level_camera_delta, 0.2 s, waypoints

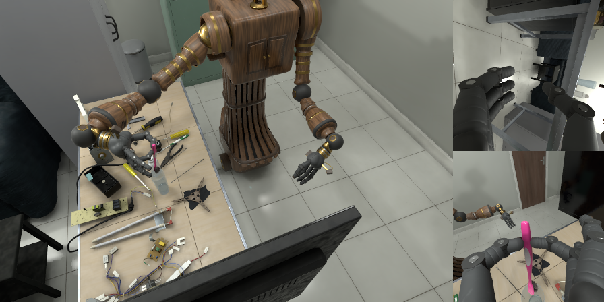R -273 698 567, 97 24 -11, -12 5 -99, 8, tips 0 -16 129, 23 82 143, 0 10 130, -23 82 143. L 286 1078 693, -72 49 -48, -45 -87 -21, 43, tips 0 31 145, 23 -30 146, 0 -30 146, -23 -29 146. Camera 1731, -3 78 62, 100 4 0

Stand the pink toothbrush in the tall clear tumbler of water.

R496502498501501499492t500502498i500500500m500495498r500500500 L500500500500500500501t500500500i500501500m500500500r500500500
